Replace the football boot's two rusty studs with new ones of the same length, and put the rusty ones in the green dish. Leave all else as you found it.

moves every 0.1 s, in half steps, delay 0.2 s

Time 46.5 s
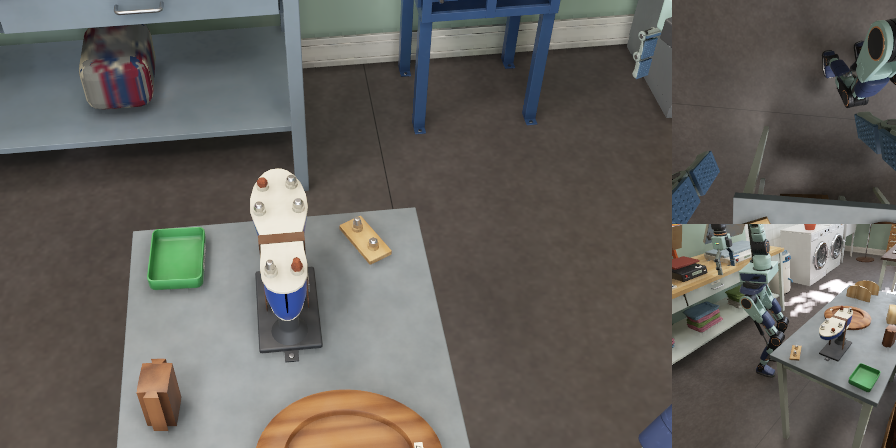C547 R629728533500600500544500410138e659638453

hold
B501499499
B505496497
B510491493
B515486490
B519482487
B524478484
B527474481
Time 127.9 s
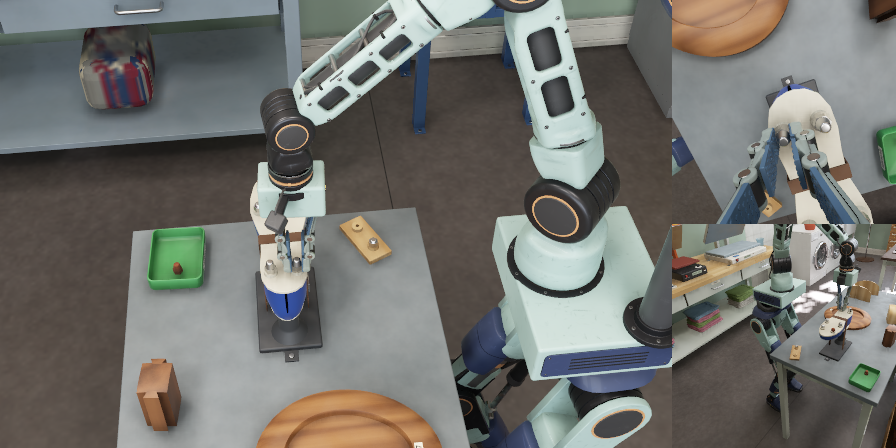C547 R478759478500600500400500505015e550640491

hold
hold
R500498502500498500510
hold
R500498500500500500500
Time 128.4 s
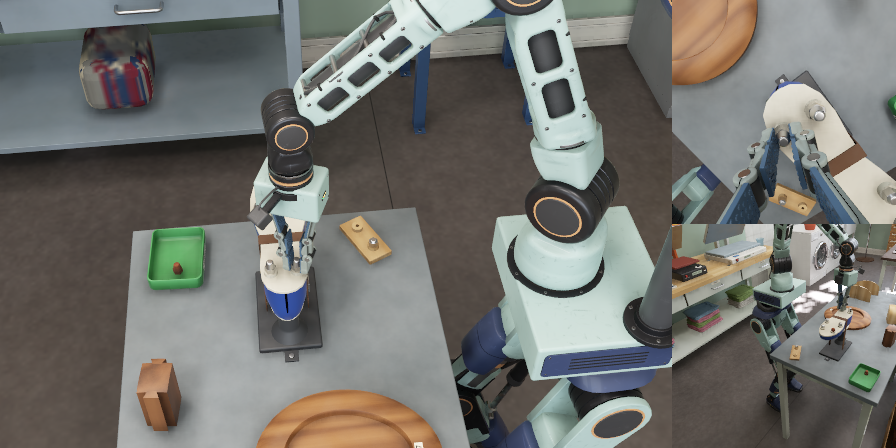C547 R478759478500600500404500528015e550640490

hold
R500500498500494500500
R500500500500464500500
R500502500500430500500
R500502500500406500500e497506522
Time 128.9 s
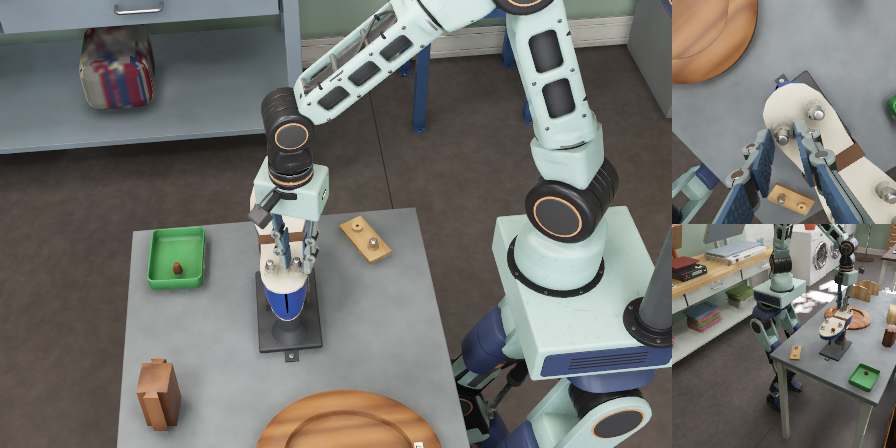C547 R478758478500600500403500526025e550639490

R500500500502394500500
R500498502502392500500
R500500500500390498500
R500502500500388498500e496510534
R500500500500392500500
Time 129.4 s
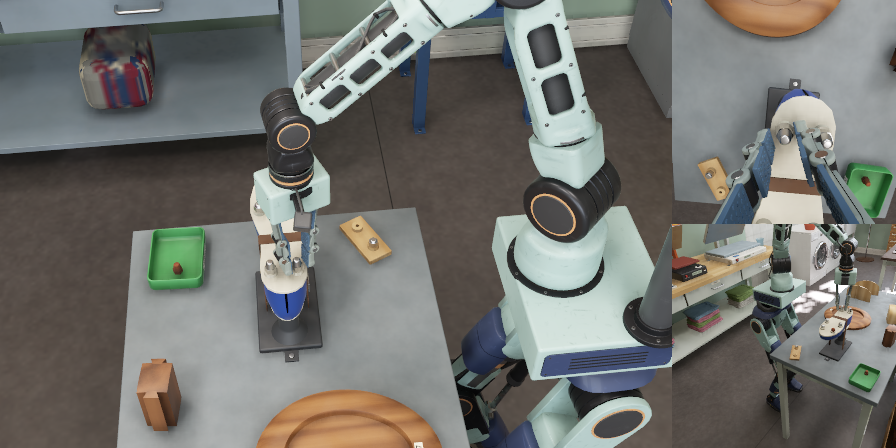C547 R478758478499600500416500445025e550640494

R500500500500388500500
R500500500500388500500e494514540
R500502502500388500500
R502500502502388500500
R500500498502390500500e490524548
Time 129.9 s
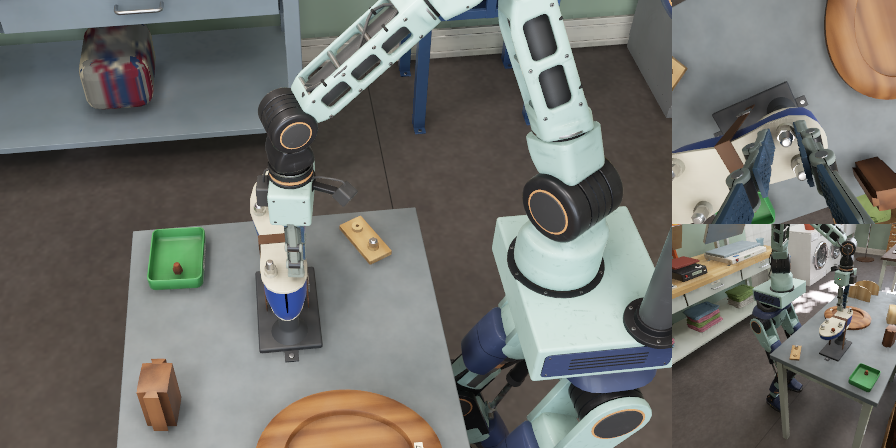C547 R478758478500600500506500400025e549643503

R500500498500390498500
R500502502500388498500
R500502500500388500500e486534555
R500500500500388500500
R500500500500390500500
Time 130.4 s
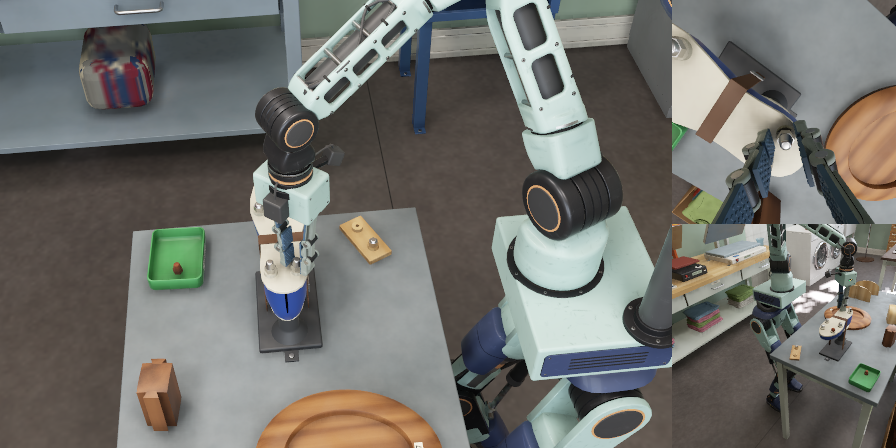C547 R478758478500600500589500455025e547650517

R500500500500390500500e482546553
R500502500502390500500
R500502500502390500500
R502500500500390500500e482554543
R500500500500392500500
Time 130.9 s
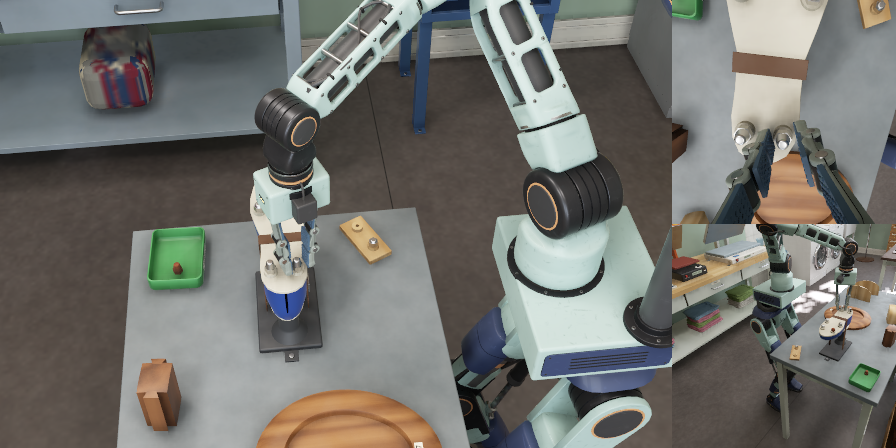C547 R478758478500600500584500555025e543661531

R500502502500390500500
R500502498502398498500
R500500500502418500500e483540521
R500500500500452500500
hold
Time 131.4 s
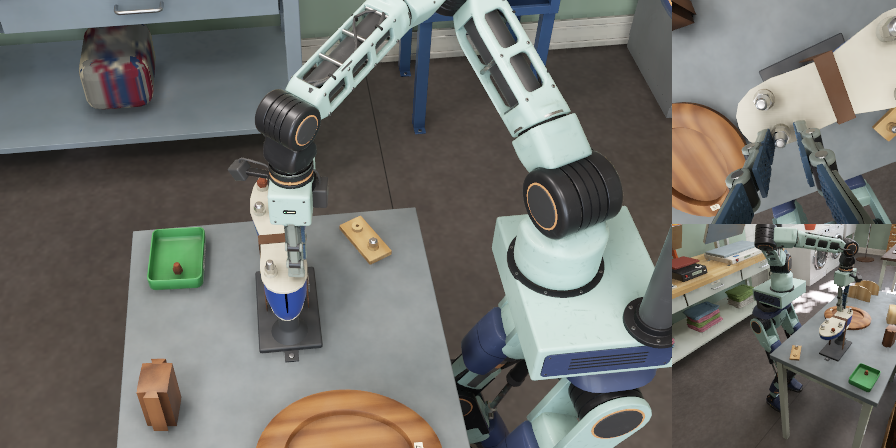C547 R478759478500600500497500600025e538674541

R500500500500498500500
R500500500500500500484
R500500500
hold
hold
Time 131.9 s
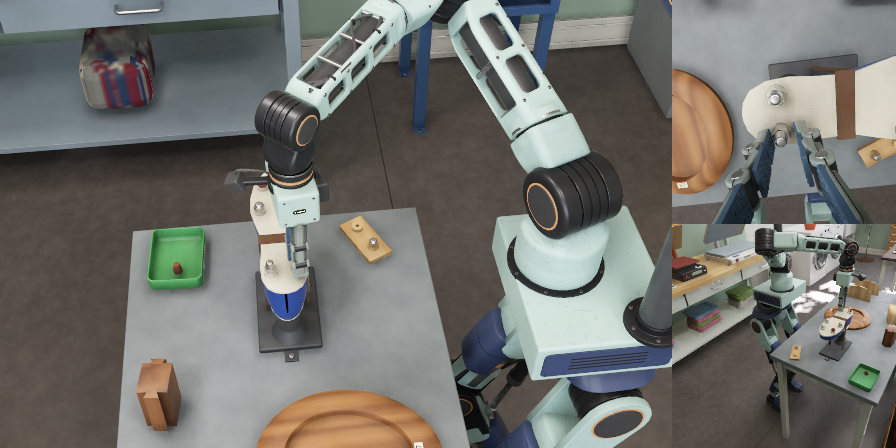C547 R478758478500600500475500597025e537678543

hold
hold
R500498504500500500493
hold
hold
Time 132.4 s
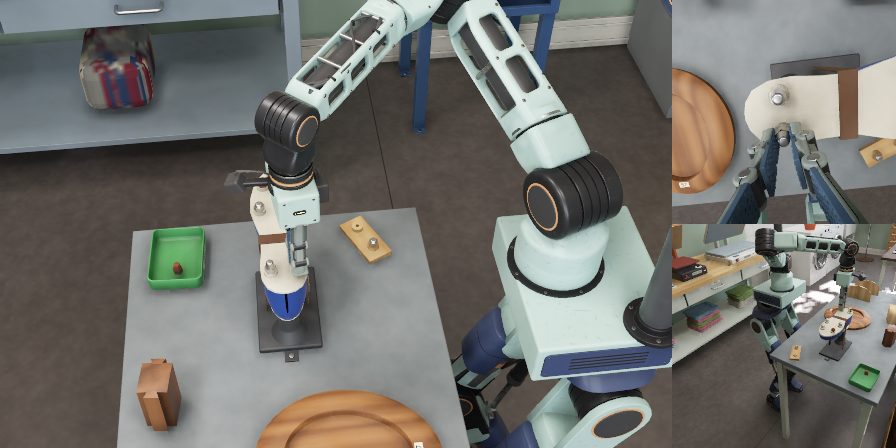C547 R478759478500600500475500597015e537678543

hold
hold
R500498504502528500500
R500498504502558500500
R498498504500584500500
R498498506500602500500
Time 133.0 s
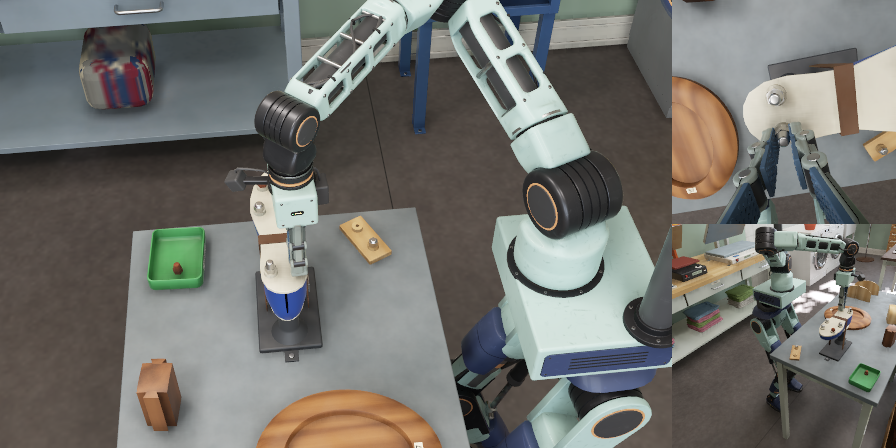C547 R478759478500600500488500599015e537677542

R498498506502610500500e519452467
R498498506502612500500
R498498506502614500500
R500498506502614500500
R500498508502614500500e518452451
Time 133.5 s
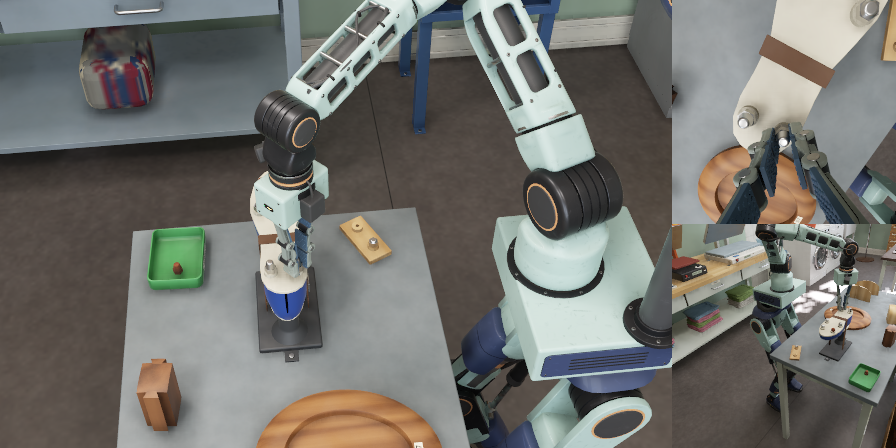C547 R478759477500600499575501567015e542665534

R500498508502612500500e514458451
R500498508502614500500
R500498508502614500500
R502498508502614498500
R502498508502614498500e512470445
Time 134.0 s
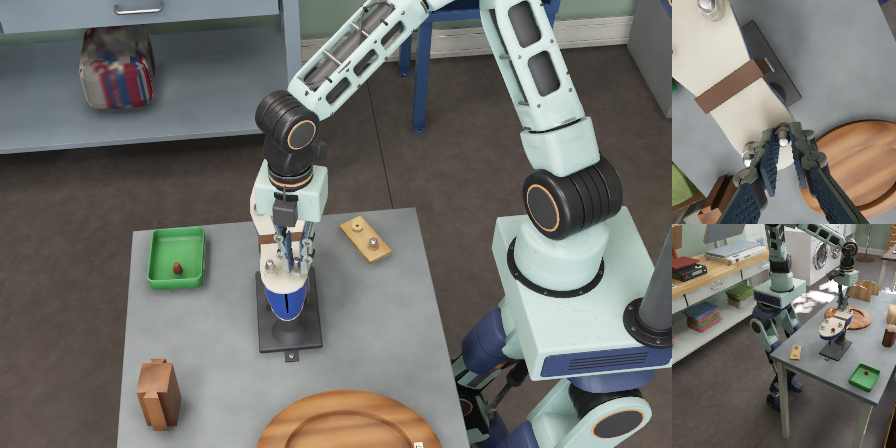C547 R478759477499600499595500469015e546653521

R502498508502614500500e510474450
R502498508502614500500e508476450
R502498506500614498500e508478452
R504498506500614498500
R504498506502612500500
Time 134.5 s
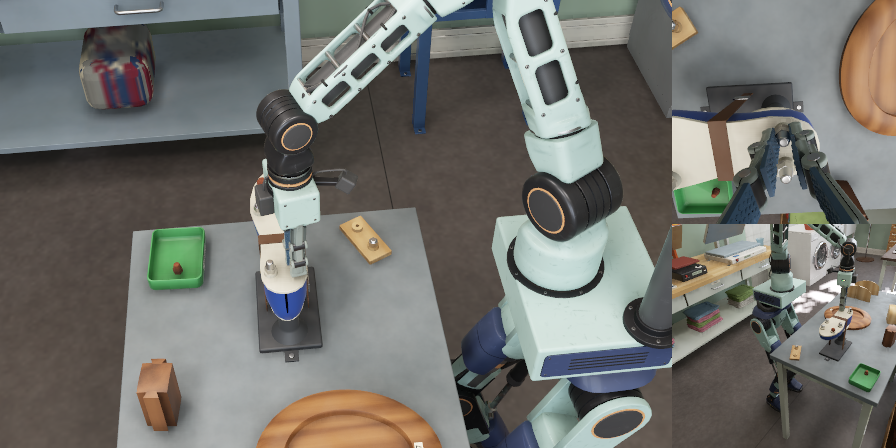C547 R477759477499600499521500402015e548645507

R504498504502608500500e505490468
R502498504500592498500
R502498504500574498500
R502498504500554500500
R502498504500542500500
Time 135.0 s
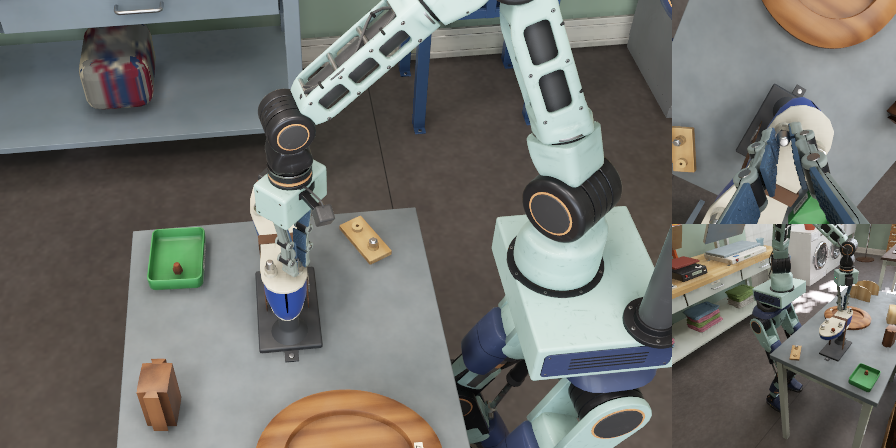C547 R478759478500600499433500426015e549641497

R502498502502538500500
R502498502502536500500
R502498502500526500500
R500500500500496500500
hold
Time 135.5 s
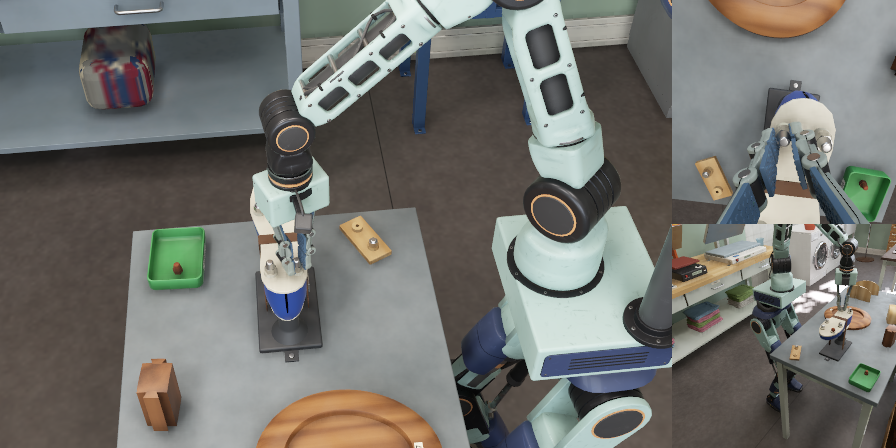C547 R478759478500600500412500453015e550641494

hold
hold
hold
R500500500500500500513
hold
hold
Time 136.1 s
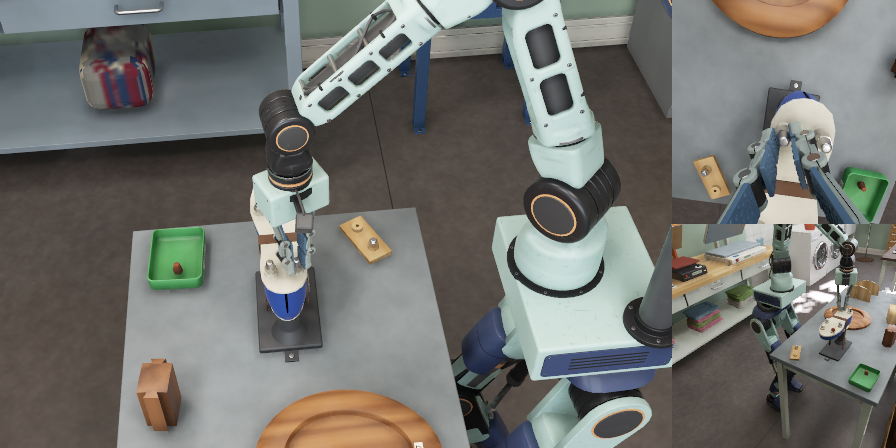C547 R478759478500600500414500450015e550641494

hold
hold
hold
R500488500
R500474500
R500458506500504500500
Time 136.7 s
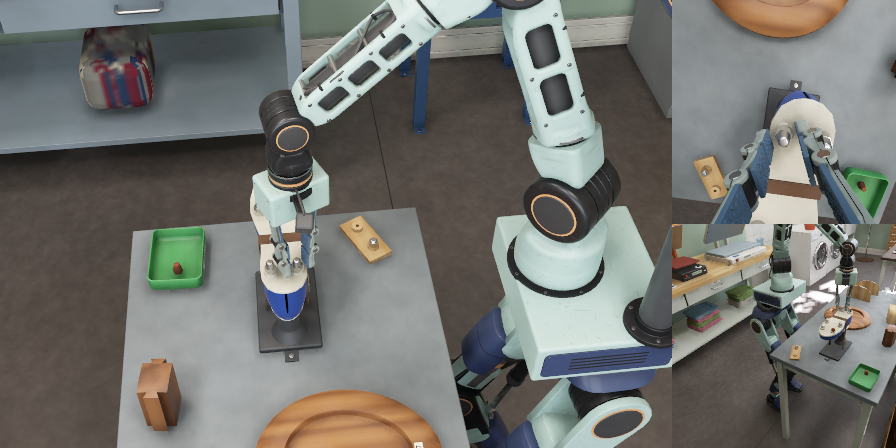C547 R478759478500600500414500450028e550641494

R497452516500510500500
R486456541500526500500
R477470567500542500500
R468486592498552498500
R465498606500556498500e472518543
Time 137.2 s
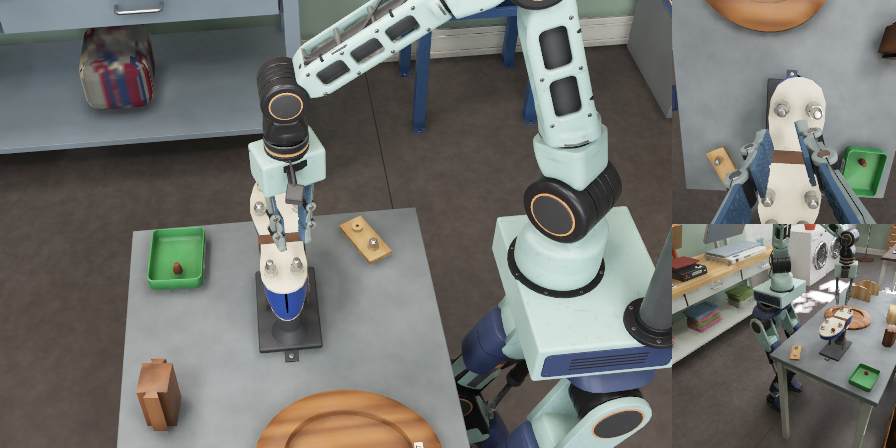C547 R476748484499600500407499462028e555638491

R463506612500558500500e468522547
R463506610500556502500e468522543
R467506602502556500500e470522537
R472506585502552500500
R479504563502542502500
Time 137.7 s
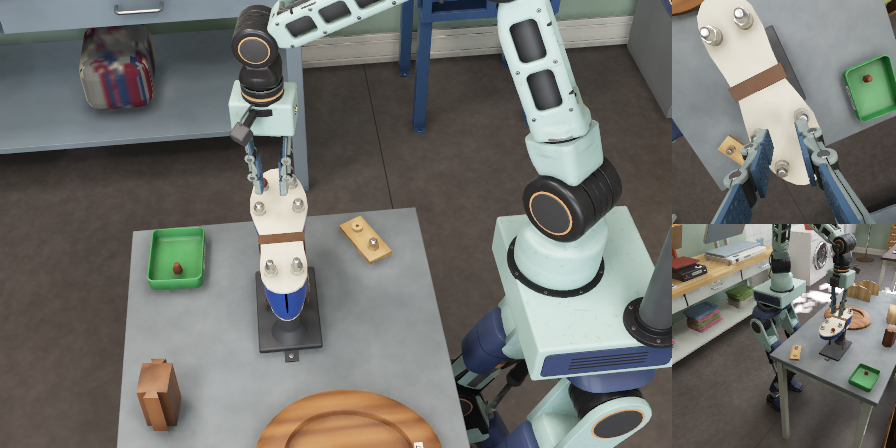C547 R466748512500600499401500514028e548643502

R484502543502530502500
R493500518502516502500
hold
R500498500
R500498500500498500500
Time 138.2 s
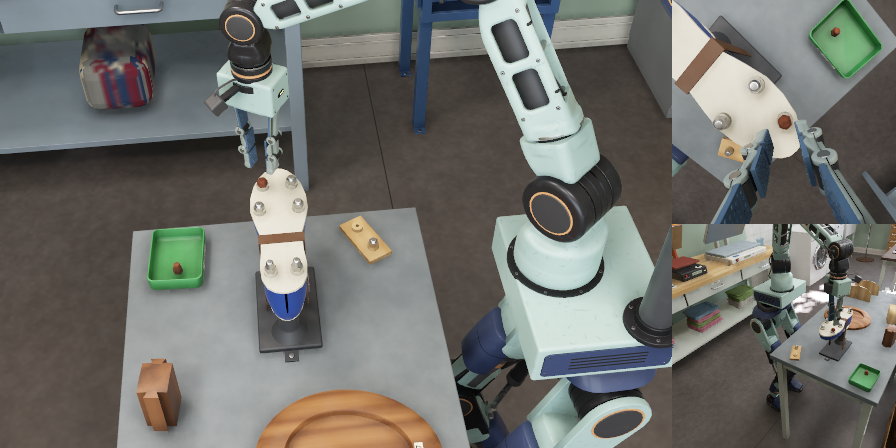C547 R462749525500600500409500542028e542647507

R498500500
hold
hold
hold
R500512500500500500497
R500526498
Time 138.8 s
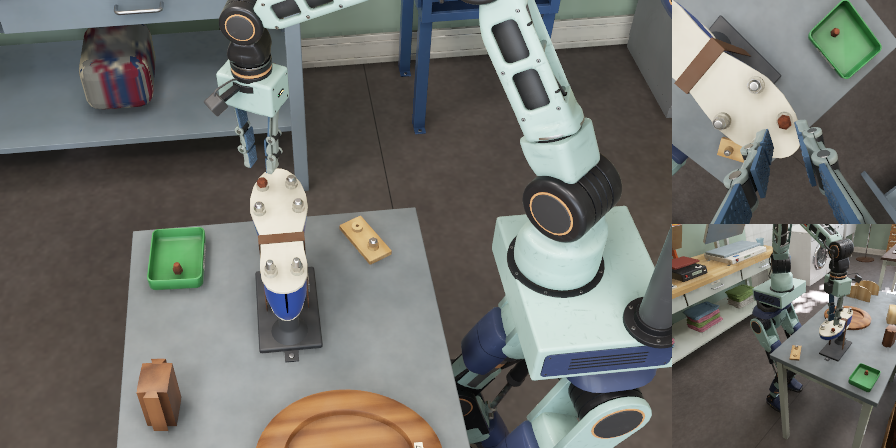C547 R462748525500600500409500541028e542647507

R498536498
R498536500
R498532500
R500524500
R500512500
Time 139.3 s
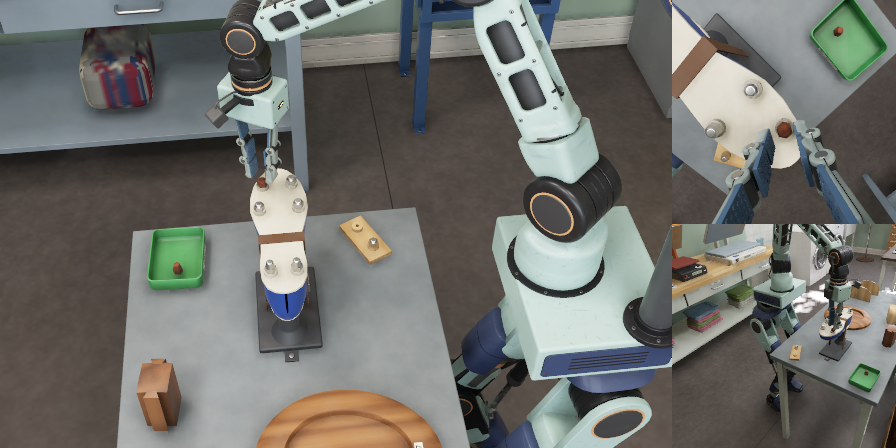C547 R461755525500600500409500542025e540649508

hold
hold
R500500500500500500484
hold
hold
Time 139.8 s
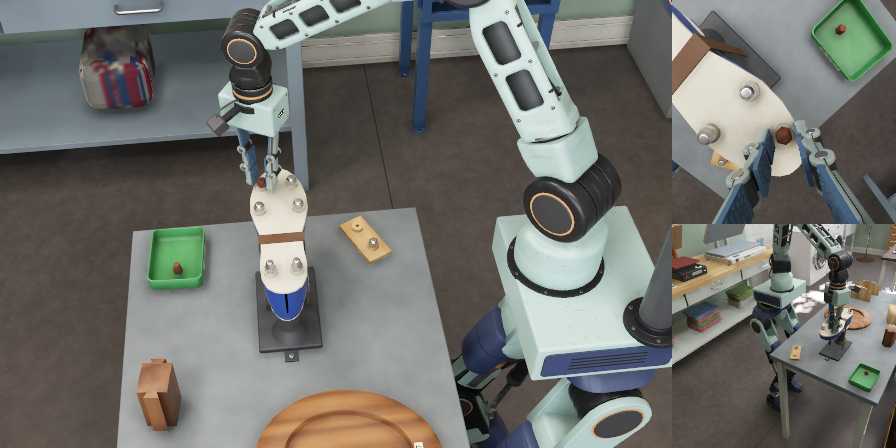C547 R461758525500600500409500542025e539650509

hold
hold
R500500500500500500493
hold
hold
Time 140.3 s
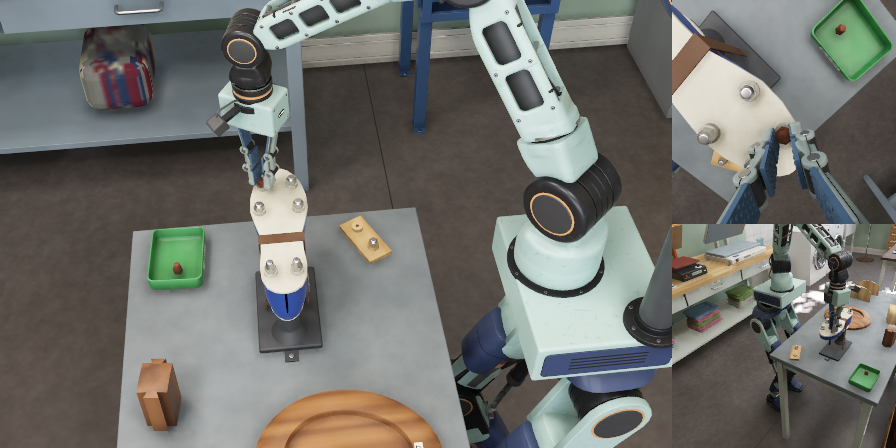C547 R461758525500600500409500542015e539650509

R500500500500480500500
R500500500500456500500e505504516
R500500500500426500500
R500500500500400500500
R500500500500392500500e509512530
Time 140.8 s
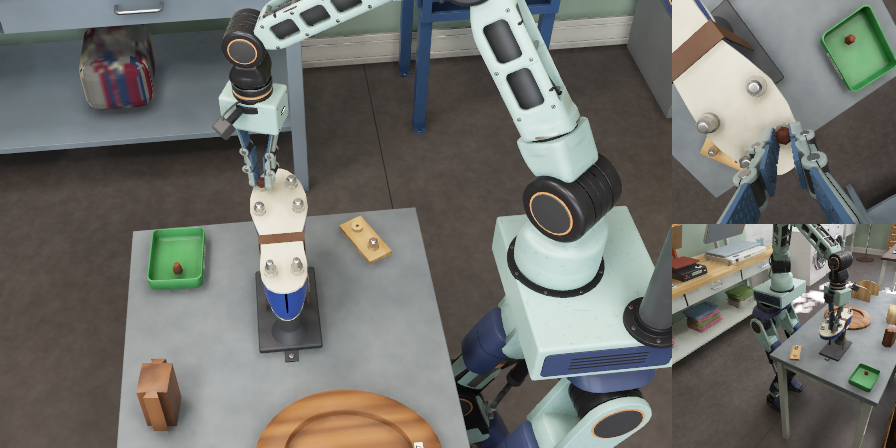C547 R461758525500600500402500520015e539650510

R500500500500388500500
R500500500500388498500
R500500500500388498500e508514534
R500500500500390500500
R502500500500392500500
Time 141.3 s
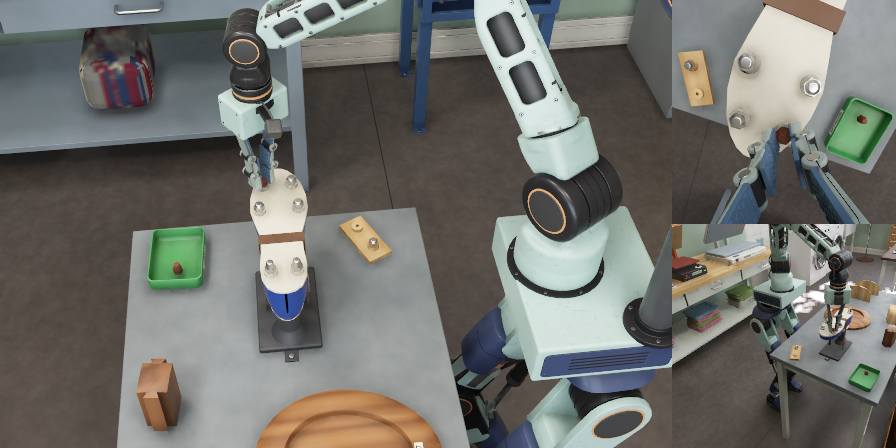C547 R461758525500600500433500426015e541653517

R502500500500388498500e508520536
R502500500500390498500
R502500500500392500500e508524538
R502500500500392500500
R502500500500390500500
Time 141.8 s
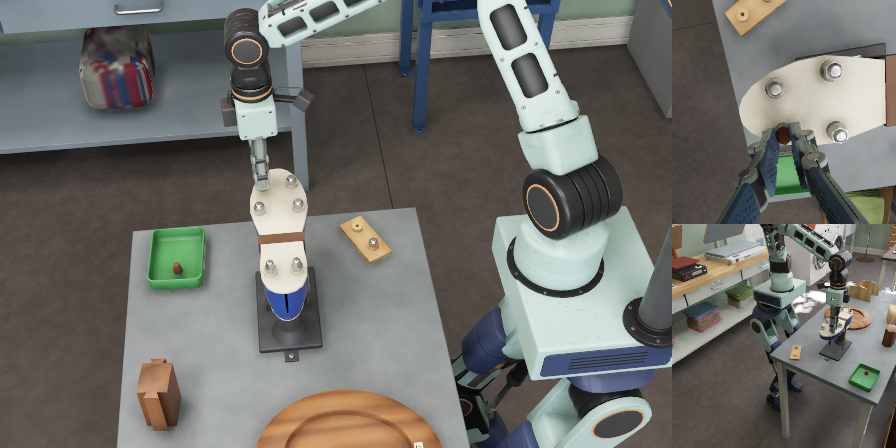C547 R461758525500600500530500405015e544657527

R502500500500390500500e504528534
R500500500500388498500
R500500502500390498500e502534536
R500500500500390500500
R500500502500390500500
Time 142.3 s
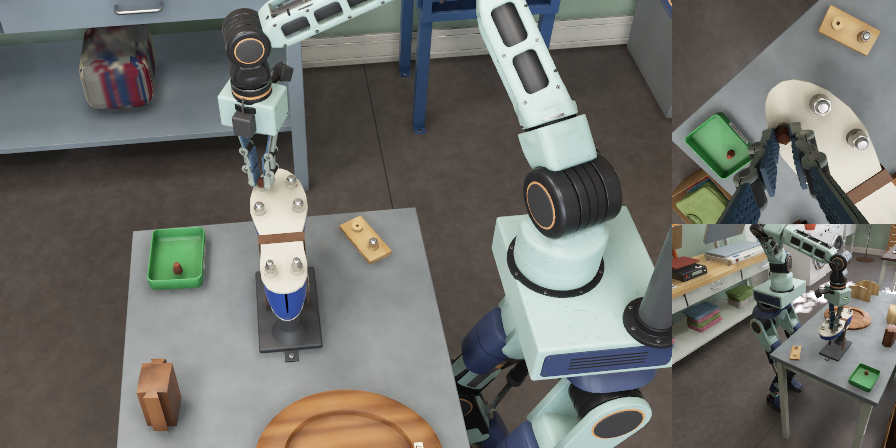C547 R461758525500600500597500478015e545665536

R500500500500390500500e501536530
R500500500500394500500
R500500500500416500500
R500502500500444500500
R500502500500470500500
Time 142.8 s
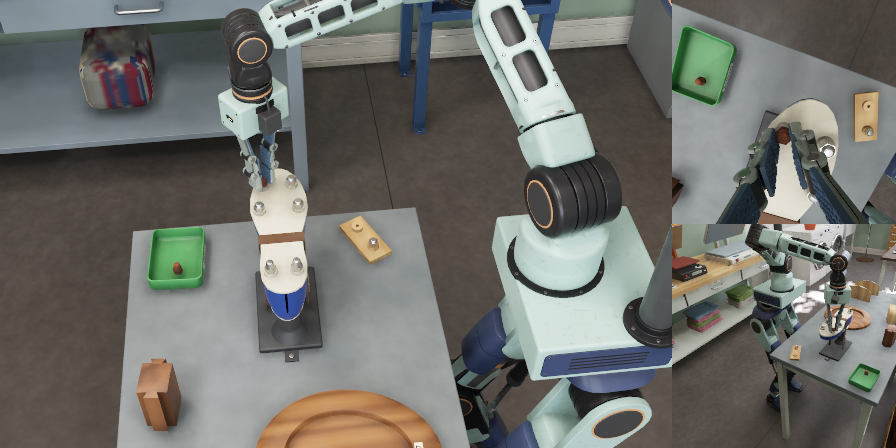C547 R461758525500600500571500571015e546674544

hold
hold
R500502500500500500510
hold
hold
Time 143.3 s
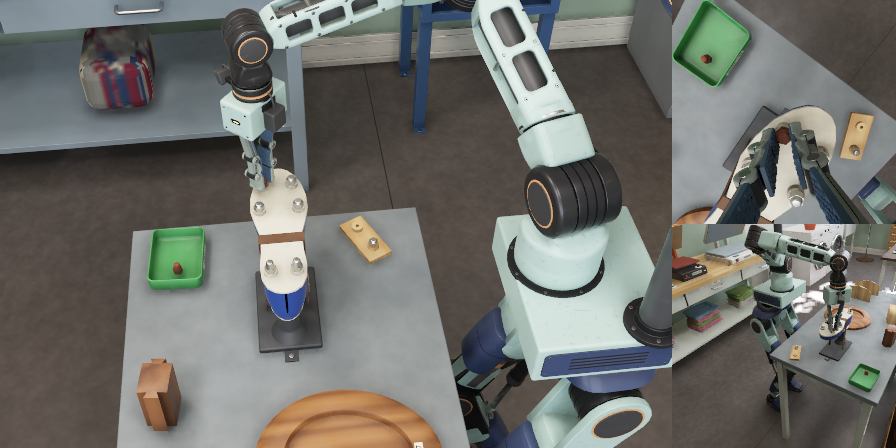C547 R461758525500600500556500583015e546676546

R500500500
R500498500500506500500e500504502
R500498500500536500500e500494496
R500500500500570500500
R500500500500594500500
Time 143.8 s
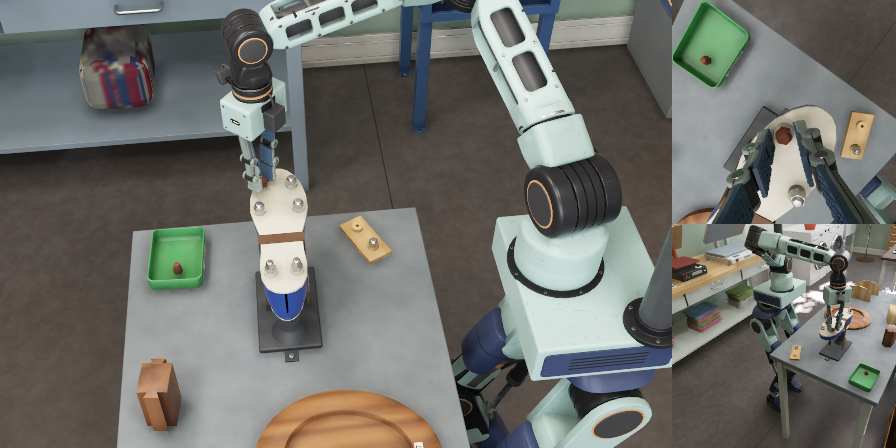C547 R461758525500600500560500580025e546676546

R500500500500606500500e499468474
R498500500500610502500
R500500500500610502500
R500498500500608500500e497470470
R500498500500610500500
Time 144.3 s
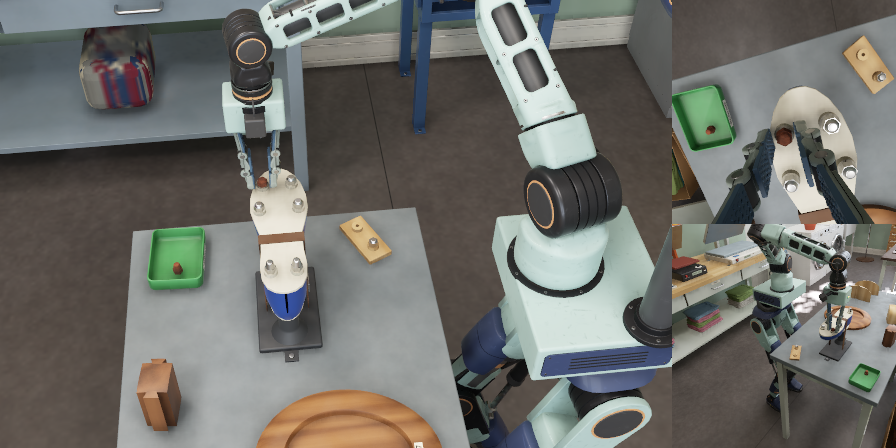C547 R461758525500600500600500499025e546668540

R500500500500610500500
R500500498500608500500e495476468
R500498500500608500500
R500500502500610500500
R500500500500608502500e495480468
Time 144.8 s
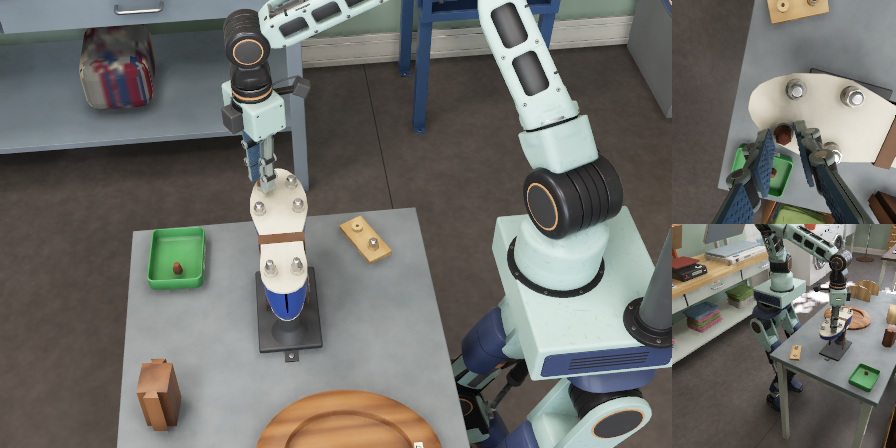C547 R461758525500600500550500413025e544660531

R500500500500610502500
R502498500500612500500
R500498498500608500500
R498500500500610500500e493488472
R500500502500612502500
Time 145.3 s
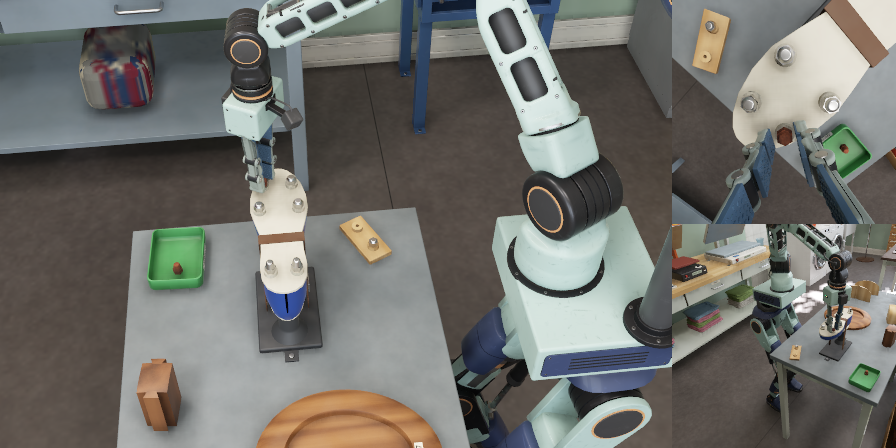C547 R461758525500600500451500413025e542654521

R500500500500610502500
R500500498500608500500e493490474
R500500500500610500500
R500500502500610500500
R500498500500610500500
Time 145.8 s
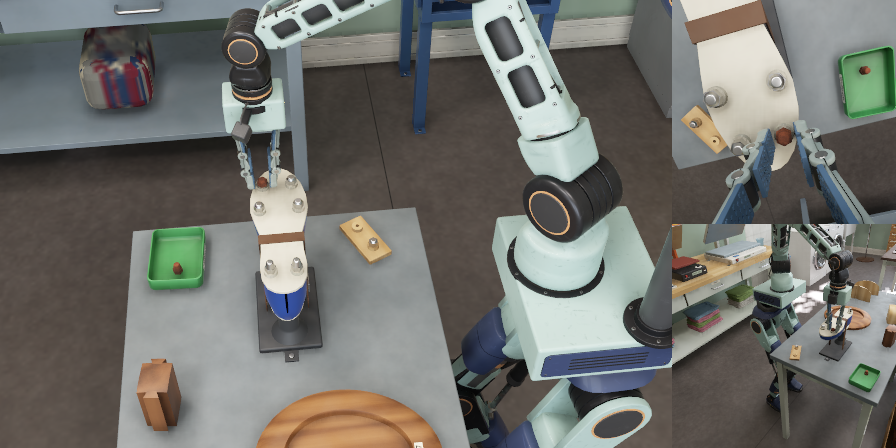C547 R461758525500600500400500499025e540651513

R500500500500608500500e495494480
R500500500500598502500
R500500500500584502500
R500498498500550500500
R500500500500516500500
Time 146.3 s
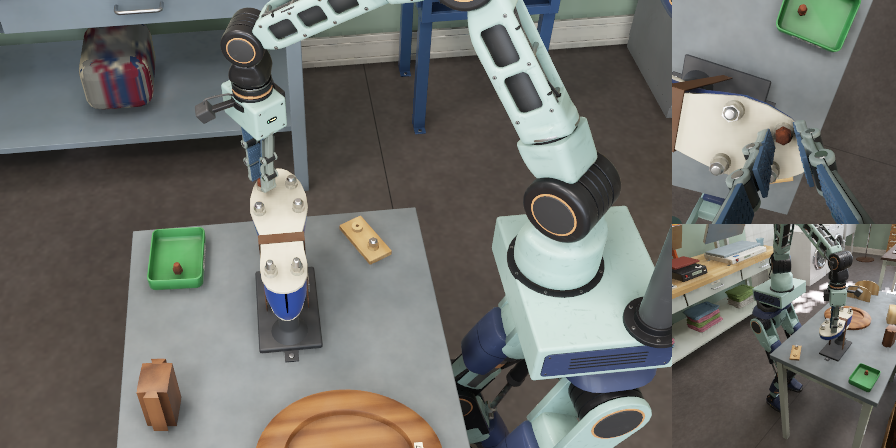C547 R461758525500600500444500583025e538649507

R500500500500502500500
R500500500500500500486
R500500500
hold
hold
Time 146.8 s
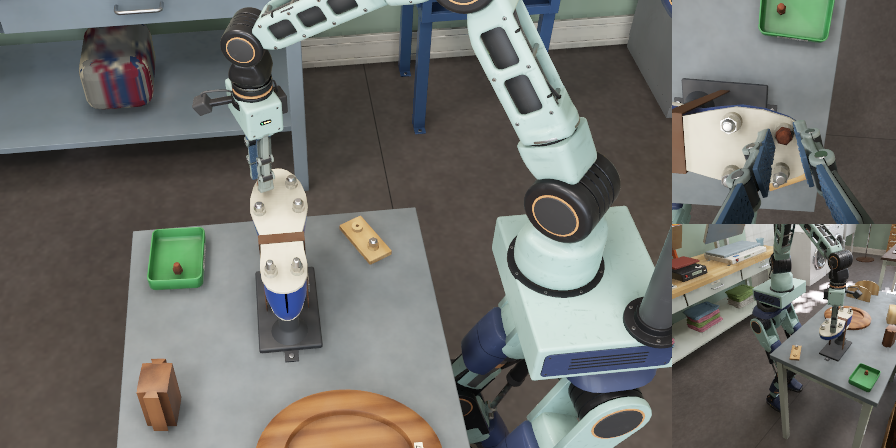C547 R461758525500600500457500590022e538649505

hold
hold
R500500500500500500495
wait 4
R500500500500466500500
R500500500500430498500
R500500500500406498500e507506526
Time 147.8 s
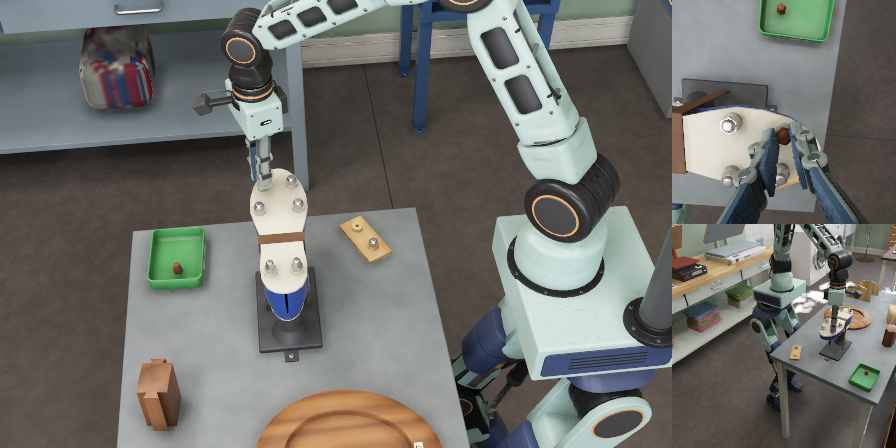C547 R461758525500600500454500589015e538649505

R500500502500396500500
R500500502500388500500
R500502502500388500500e509508528
R500502502500392500500
R500502502500390500500
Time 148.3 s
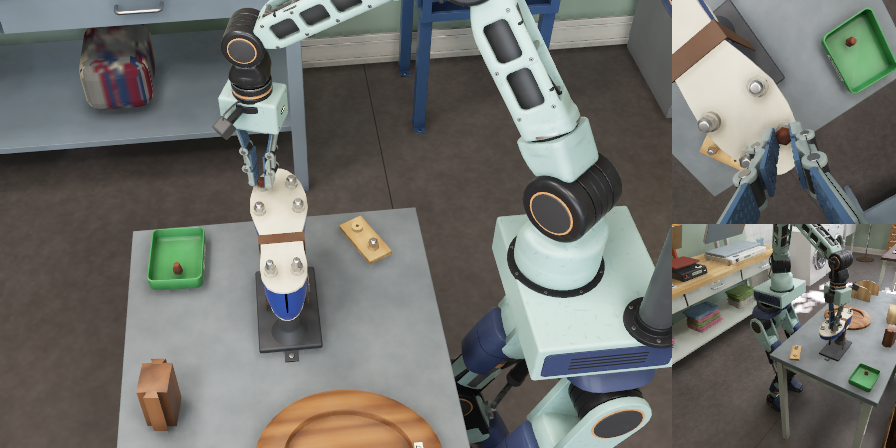C547 R461758525500600500401500516015e539650510

R500502500500390500500e509514532
R500502500500388500500
R500502502500390500500
R500502500500388498500e506516536
R500502500500392500500
